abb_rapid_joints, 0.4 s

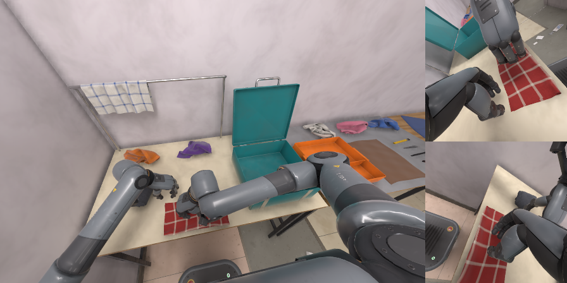R joints 50 44 -85 130 43 -64 25, 332 27 85, -7 -25 -97, 25 93 -26, 28, tips 17 25 123, 26 69 125, 6 69 125, -15 69 121. L joints 5 33 -24 121 51 -85 -37, 432 137 77, -3 14 -99, -21 97 14, 28, tips 16 -25 124, 26 -69 125, 6 -69 125, -15 -69 121. Torso joints 725. Base. Head -10 45. Camera 130 -14 683, 70 -12 -71, -17 -98 0
T_ROB_R: MoveAbsJ [50.5,44.4,-85.1,129.9,42.7,-63.8,25.3], vmax, fine, tool0;
T_ROB_R: g_MoveTo 27.8;
T_ROB_R: Set_thumb [16.8,24.8,123.2];
T_ROB_R: Set_index [25.5,69.1,124.7];
T_ROB_R: Set_middle [5.6,68.9,124.7];
T_ROB_R: Set_ring [-14.6,69.2,120.6];
T_ROB_L: MoveAbsJ [4.6,32.8,-24.4,121.5,51.0,-84.8,-36.9], vmax, fine, tool0;
T_ROB_L: g_MoveTo 28.0;
T_ROB_L: Set_thumb [16.3,-24.7,123.5];
T_ROB_L: Set_index [25.5,-69.2,125.1];
T_ROB_L: Set_middle [5.6,-69.1,125.0];
T_ROB_L: Set_ring [-14.6,-69.5,120.7];
Set_torso [725.5];
Set_base [0.0,0.0,0.0];
Set_head [-9.9,45.1];

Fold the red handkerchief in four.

T_ROB_R: MoveAbsJ [51.0,38.8,-86.9,125.6,43.1,-59.5,18.4], vmax, fine, tool0;
T_ROB_R: g_MoveTo 27.9;
T_ROB_R: Set_thumb [17.0,24.9,123.3];
T_ROB_R: Set_index [25.4,68.4,124.7];
T_ROB_R: Set_middle [5.6,68.1,124.6];
T_ROB_R: Set_ring [-14.4,68.8,120.6];
T_ROB_L: MoveAbsJ [3.2,34.0,-22.9,120.3,57.8,-83.0,-46.9], vmax, fine, tool0;
T_ROB_L: g_MoveTo 28.1;
T_ROB_L: Set_thumb [16.4,-24.8,123.6];
T_ROB_L: Set_index [25.4,-68.4,125.0];
T_ROB_L: Set_middle [5.6,-69.2,125.0];
T_ROB_L: Set_ring [-14.4,-68.7,120.5];
